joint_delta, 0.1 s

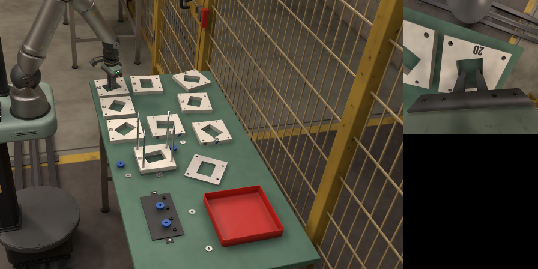R joints -4 20 18 129 -11 32 8, 400 129 20, 0 0 -100, -37 93 0, 21. Torso joints 485. Base. Camera 103 -1815 1281, 29 74 -61, 95 -30 10

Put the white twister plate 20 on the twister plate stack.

R497505497501497494503518
